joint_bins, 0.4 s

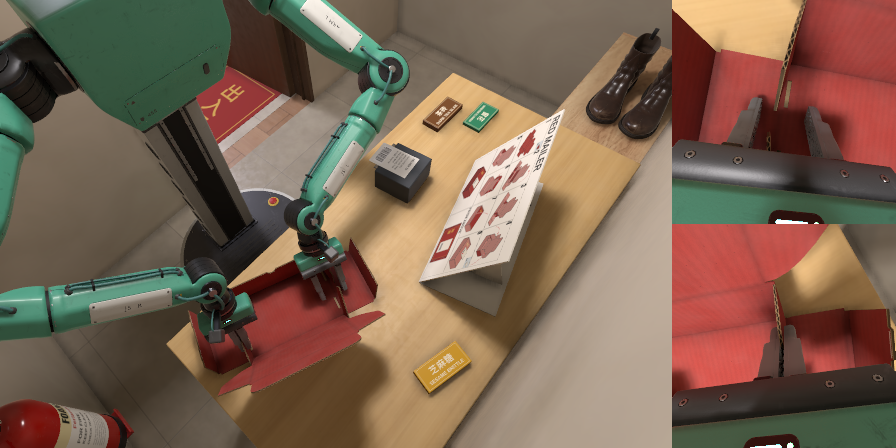R joints 74 45 -113 109 39 -65 103, 547 -248 60, 38 -13 -92, -33 -95 0, 2. L joints 58 20 -99 92 23 -60 75, 584 -13 24, 53 -18 -83, -32 -95 0, 47. Torso joints 760. Base. Camera 918 -222 994, -41 31 -86, 69 71 -8

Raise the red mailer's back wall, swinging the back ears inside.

108 121 117 141 42 93 178 1 128 128 128 128 128 128 128 109 128 128 128 128
